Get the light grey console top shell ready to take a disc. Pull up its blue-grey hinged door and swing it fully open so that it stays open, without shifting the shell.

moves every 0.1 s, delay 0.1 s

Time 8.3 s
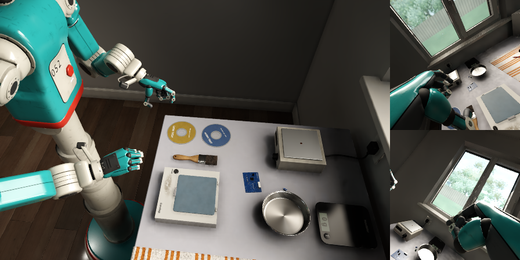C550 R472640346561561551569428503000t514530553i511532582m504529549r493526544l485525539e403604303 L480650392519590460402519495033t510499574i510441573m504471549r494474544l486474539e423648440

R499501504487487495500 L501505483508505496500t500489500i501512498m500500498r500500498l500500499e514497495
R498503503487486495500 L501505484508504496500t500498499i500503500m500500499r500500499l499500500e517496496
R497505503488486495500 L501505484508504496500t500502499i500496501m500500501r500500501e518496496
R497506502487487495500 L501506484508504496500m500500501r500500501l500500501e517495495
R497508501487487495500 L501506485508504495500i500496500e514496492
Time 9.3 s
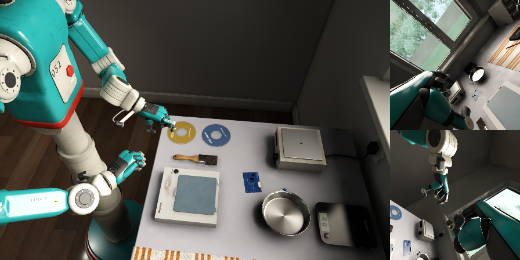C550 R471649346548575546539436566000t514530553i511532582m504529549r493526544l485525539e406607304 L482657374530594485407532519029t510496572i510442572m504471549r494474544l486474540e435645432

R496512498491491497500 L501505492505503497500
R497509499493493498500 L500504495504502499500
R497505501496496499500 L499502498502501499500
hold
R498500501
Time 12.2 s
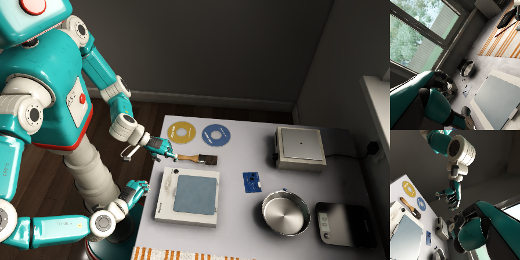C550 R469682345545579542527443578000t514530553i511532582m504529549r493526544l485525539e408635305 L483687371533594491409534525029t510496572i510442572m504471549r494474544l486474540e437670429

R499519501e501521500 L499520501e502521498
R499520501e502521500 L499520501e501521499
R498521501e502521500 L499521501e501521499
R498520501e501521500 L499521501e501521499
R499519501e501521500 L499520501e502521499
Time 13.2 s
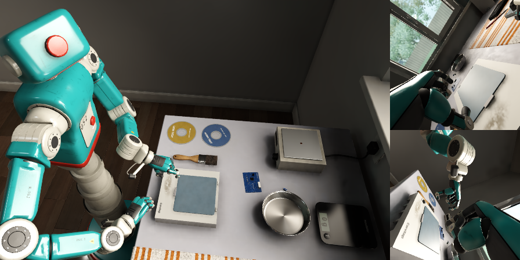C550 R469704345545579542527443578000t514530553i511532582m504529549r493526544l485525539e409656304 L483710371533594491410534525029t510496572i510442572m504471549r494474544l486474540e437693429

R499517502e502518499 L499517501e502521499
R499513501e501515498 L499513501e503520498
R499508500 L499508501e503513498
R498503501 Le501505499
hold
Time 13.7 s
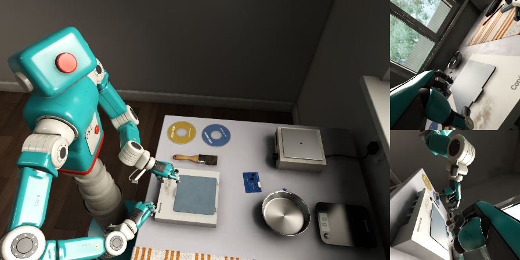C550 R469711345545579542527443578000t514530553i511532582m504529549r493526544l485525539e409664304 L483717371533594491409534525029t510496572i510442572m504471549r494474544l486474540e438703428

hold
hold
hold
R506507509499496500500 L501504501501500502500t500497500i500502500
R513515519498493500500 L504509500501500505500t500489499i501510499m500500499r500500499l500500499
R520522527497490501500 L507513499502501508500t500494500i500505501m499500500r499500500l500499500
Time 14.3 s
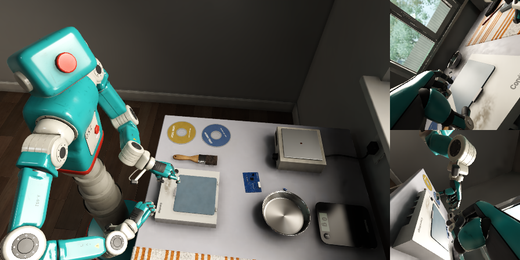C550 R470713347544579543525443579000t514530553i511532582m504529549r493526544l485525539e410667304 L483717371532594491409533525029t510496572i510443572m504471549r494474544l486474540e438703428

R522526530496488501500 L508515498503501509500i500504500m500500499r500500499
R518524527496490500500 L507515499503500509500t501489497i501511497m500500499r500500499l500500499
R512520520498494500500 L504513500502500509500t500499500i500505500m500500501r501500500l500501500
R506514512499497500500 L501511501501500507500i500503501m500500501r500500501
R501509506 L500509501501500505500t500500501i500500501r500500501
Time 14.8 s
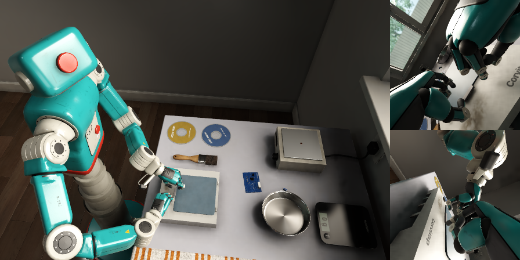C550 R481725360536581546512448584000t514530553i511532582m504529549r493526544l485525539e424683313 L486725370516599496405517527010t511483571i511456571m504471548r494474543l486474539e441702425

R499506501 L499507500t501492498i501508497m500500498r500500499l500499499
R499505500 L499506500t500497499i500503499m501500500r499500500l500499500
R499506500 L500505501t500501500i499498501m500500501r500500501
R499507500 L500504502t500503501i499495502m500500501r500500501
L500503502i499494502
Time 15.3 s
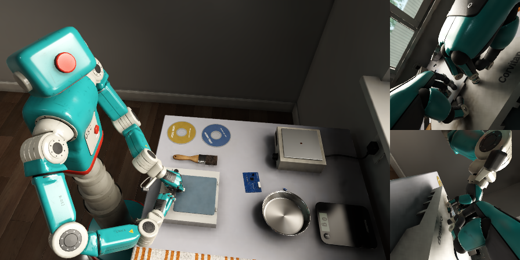C550 R481728360536581546511448585000t514530553i511535583m504529549r493526544l485525539e425684315 L486729369512599497405512527007t511482571i512459571m504471549r493474543l485474539e441702424

Lt500503502i499494503
Li499493503
Lt500504502
Ri501494498 L501503501i498493504
R500506502i501493498 L503503500t500505502
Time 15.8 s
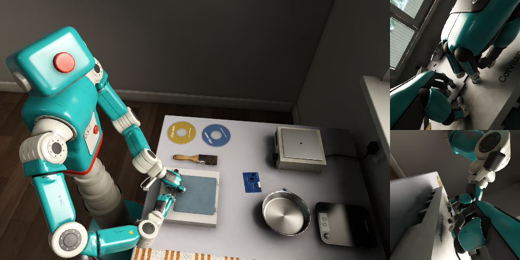C550 R481728360536581546510447584000t514530553i510537584m504529549r493526544l485525539e425685315 L486729369512599496405513527009t511482571i512455571m504471549r494474544l486474539e441702424

R500507502 L504503499t500501502i499498503
Ri502491497 Lt502490498i501506499m500500499r500500499
L500504500t503481492i503514493m500500498r500500498l501500498
Ri502490497 L499504501500501501500t504477488i504519489
Ri502489496 Lt503481490i502514492m500500498r500500498
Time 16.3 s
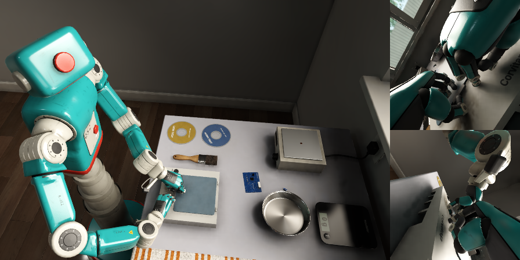C550 R481728360536581546510447584000t514530553i510538584m504529549r493526544l485525539e425685315 L487730369512599497405512528001t511478570i514463568m504471548r494474543l486474538e442701423

R500507503i502487496 L501501501500500500500t504482490i501511494m500500498r500500498l500500498
Li502511494m500500498
Ri503486495 L500499501t504482490i502512494m500500498r500500498
L500497500m500500498l500500498
Ri502484495 L500496500t503483488i503513492m500500498r500500498
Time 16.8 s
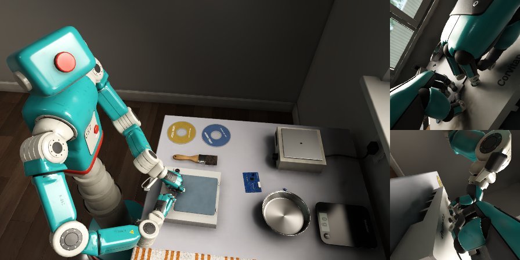C550 R481728360536581546511447584000t514530553i512539584m504529549r493526544l485525539e425685316 L487729369511599497405512528000t511476571i513463570m504471545r494474540l486474536e441701423

L500495500500500500500
Ri499480492 L500494500t503482486i503513490m500500498l500499499
Ri497481493 L500493500500500501500
Ri499478490 L500491500
Ri504478491 L500490500t504477481i504517485m500499499r500499499
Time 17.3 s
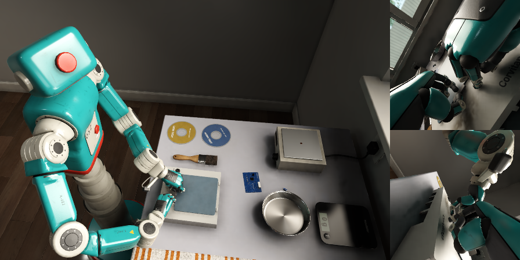C550 R481728360536581547510447584000t514530553i510539584m504529549r493526544l485525539e425685315 L487728369510599497405510528000t511476573i512464571m504471542r494474538l486473534e442701423

Ri505478490 L500491500501500501500e508496500
Ri506477489 L500490500501500502500t504478483i504518486e511494501
Ri506477489 L501488500501501503500e512493501
Ri507476488 L503486500501501504500e512493499
Ri507475487 L505483500501500504500i504519484r500499500e514491498
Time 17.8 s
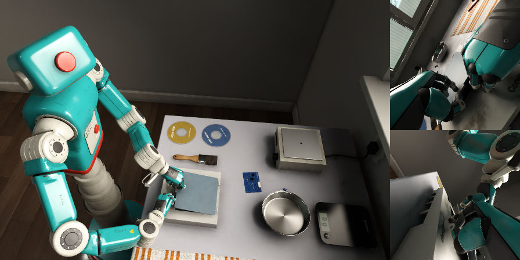C550 R481728360536581547510447584000t514530553i510538584m504529549r493526544l485525539e425685316 L488722369507600498404507528000t511475573i512463572m504470541r494473537l486473534e446699423

L506482499501500503500e516488498
Ri507474486 L506485499501500503500e515488498
L506488500501500503500e512490498
L504493500e507494499
L501497500
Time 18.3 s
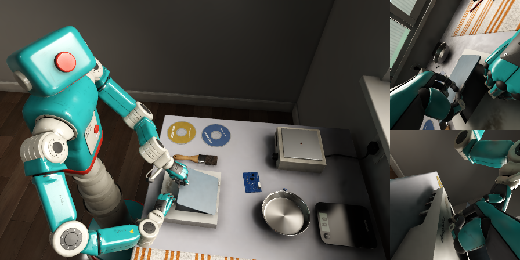C550 R481728360536581547510447584000t514530553i510537584m504529549r493526544l485525539e425685315 L491714369501600500404501528000t511475572i512463572m504470541r494472537l486473534e453694422

hold
L500500500
Ri507474486 Lt502483488i503515488
Lt501493497i501506497
Lt500501500i500499500
Lt500503500i500497500
Lt500504500i499495500
Li500497500
Li500499500
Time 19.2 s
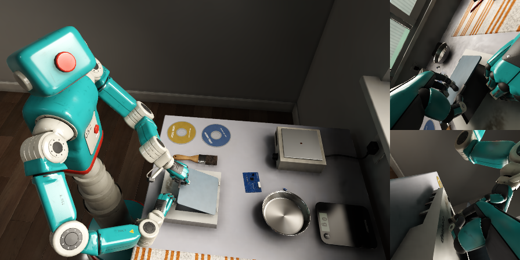C550 R481728361536581547510447584000t514530553i510537584m504529549r493526544l485525539e425685315 L491714369501600500404501528003t510478573i512461572m504470541r494472537l486473534e454693422

hold
R500505501 Lt500504499i499497500m500500502r500500501l500500501
R503496509 L499498499499500496500t500503500m500500504
R504486514499501500500 L498496499498500492500t501504500i499494501r500501504l500501503
R495482497500502500500i506482487 L497498500497500489500m500500504r500500503l500501502
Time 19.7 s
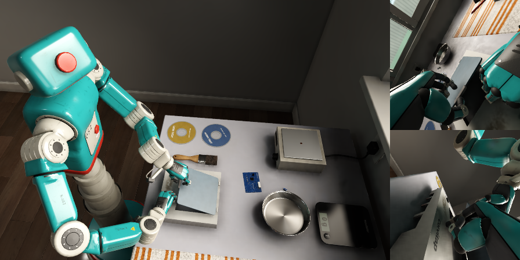C550 R482727363536581546511448585000t514529553i513522578m504529549r493526544l485525539e426685315 L491714368505600499404505528009t510482572i512457572m504470544r494472538l486473535e454693422

R483482475500504500500t500501500i500502501 L495501501496500487500t500504500i499495501m500500503r500500503l501502502
R479482469501507500500i498510506 L495503501496500487500i499497500m500501503r500501503l500501503
R481481472502509499500 L497505501497500487500t499504500i499496500m500501502
R484482475503510499500 L503506501497500487500t499504500i499496500
R486485477503510500500i500502501 L508505501497500488500t500504500i500496500m500500501
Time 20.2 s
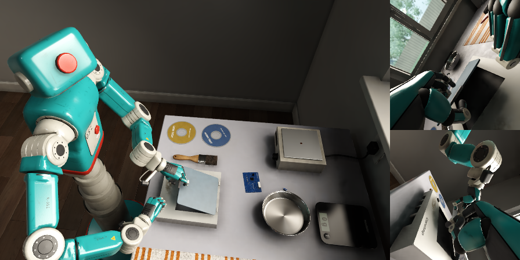C550 R475717350541580543520446581000t514529553i512529581m504529549r493526544l485525539e416675307 L491715367528596492408529527016t510487572i510451573m504471548r494474543l486475539e450697426

R489489483502508500500 L512502500497500490500t500504500i500496500
R492493490501504500500i500501500 L515496499497500491500t500503500
R496497496500502500500 L514487499497502492500
L512479500498503493500
Ri499502501 L514474500498504492500
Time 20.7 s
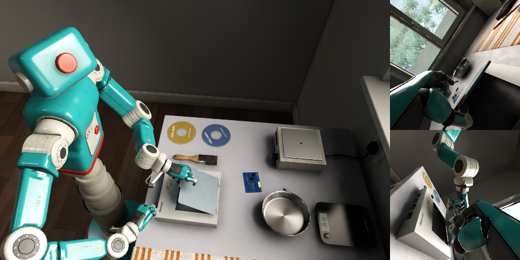C550 R471713344545579541528444578000t514529553i512530581m504529549r493526544l485525539e410666304 L498712366543589486415546527024t510492572i510446573m504471549r494474543l485475539e450697427

R498499501 L517474499497504491500
L520475499497505491500e514487502
L523477499497505490500e515486501
L525480498496505490500t499500499
L526483498496505491500
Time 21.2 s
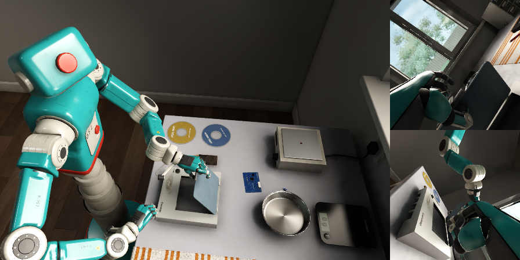C550 R471713344545579541528444578000t514529553i511531582m504529549r493526544l485525539e410666304 L510699365556580478426561530024t510492572i510446573m504471549r494474543l485475539e457691428

L527487499496505491500
L526491499496504491500
L523494499496504493500
L519497500497503494500t501500501
L514498500498502495500
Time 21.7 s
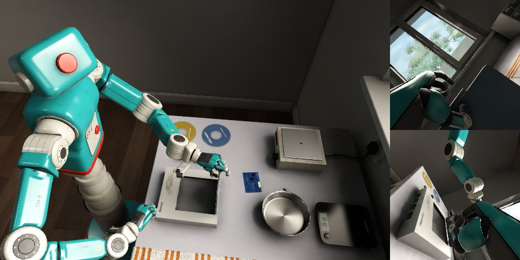C550 R471713344545579541528444578000t514529553i511532582m504529549r493526544l485525539e410666304 L524694363565569467439573531024t509493572i510446573m504471549r494474543l485475539e461686426

L509500500498502496500
L505500501
L503500501500501499500
hold
Lt499500500
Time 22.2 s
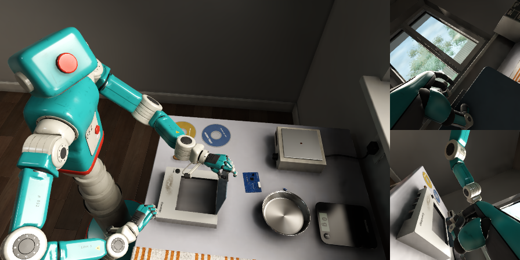C550 R471713344545579541528444578000t514529553i511532582m504529549r493526544l485525539e410666304 L529694362567565464443576531024t511493572i510446573m504471549r494474543l485475539e461685422

hold
hold
Lt499499499
hold
L499498502
hold
L498498502t501500501
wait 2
L495497502500499500500t500502500i500498500
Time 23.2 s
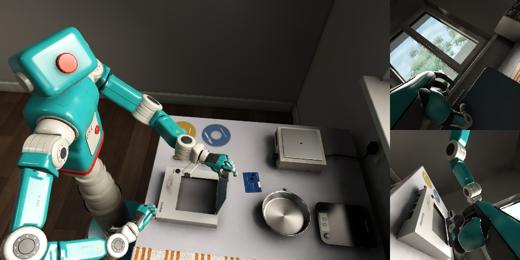C550 R471713344545579541528444578000t514529553i511532582m504529549r493526544l485525539e410666304 L529694362567565464443576531024t510492572i510446573m504471549r494474543l485475539e461685423

L490495503500499502500t499505500i499495500
L483492505501498504500
L477487507502497505500t500504500i500495500
L471483510503496507500t500504501i500496501e503497517
L467481512504496508500t500505503i500495504
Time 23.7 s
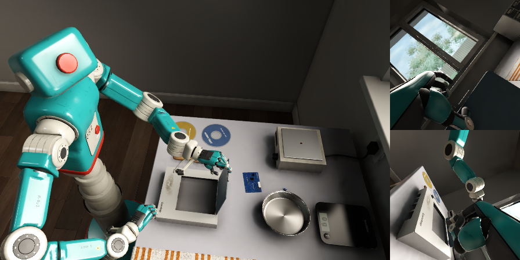C550 R471713344545579541528444578000t514529553i511532582m504529549r493526544l485525539e410666304 L523690364565568467439573531031t510497573i510441573m504471549r494474543l485475539e461686427

L467480513504496508500t500505503i500496503
L468482514503497508500i500496503
L472485513503497507500t500504503i500497502
L477489512502497505500t500504503i500496503
L484492509501498504500t500504503i500497502
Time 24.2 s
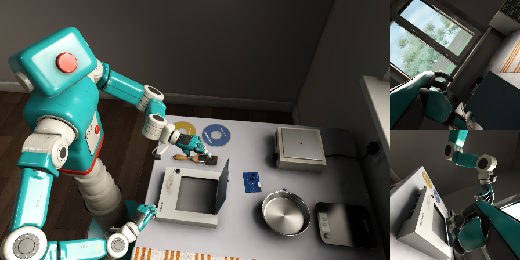C550 R471713344545579541528444578000t514529553i511532582m504529549r493526544l485525539e410666304 L506681371556579476427561531041t510503576i510434577m504471549r494474543l485475539e462685434

L489495506501498503500t500503502
L494497504
hold
hold
hold
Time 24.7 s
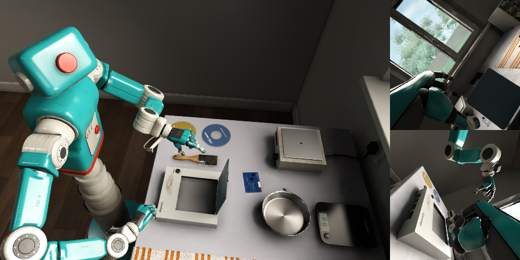C550 R471713344545579541528444578000t514529553i511532582m504529549r493526544l485525539e410666304 L501679374553582479424557530047t510508580i510431579m504471549r494474543l485475539e462685435

hold
hold
L499500500
hold
hold
L499499501
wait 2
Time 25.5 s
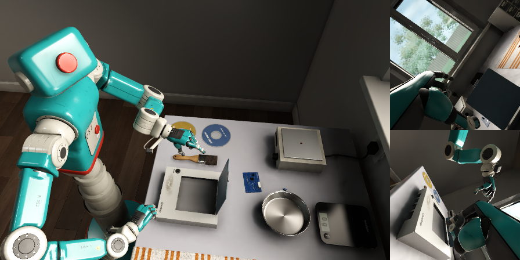C550 R471713344545579541528444578000t514529553i511532582m504529549r493526544l485525539e410666304 L501679373553582479424557530047t510508580i510431579m504471549r494474543l485475539e462685434

hold
hold
hold
hold
hold
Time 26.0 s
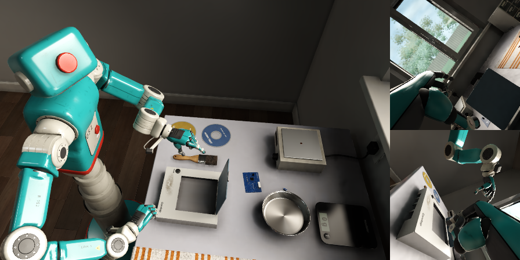C550 R471713344545579541528444578000t514529553i511532582m504529549r493526544l485525539e410666304 L501679373553582479424557530047t510508580i510431579m504471549r494474543l485475539e462685434

done
